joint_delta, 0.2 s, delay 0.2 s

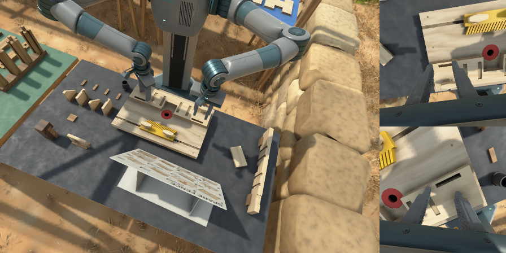R joints 104 24 -110 114 -84 72 -48, 519 -66 902, 0 0 -100, -70 -71 0, 52. L joints 108 39 -104 98 -77 86 47, 625 218 998, 0 0 -100, -17 -99 0, 40. Torso joints 660. Base. Camera 1116 159 1748, -49 3 -87, -18 98 13

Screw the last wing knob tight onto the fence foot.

R504507505606469497474501 L500501500500500500500500 B500500500
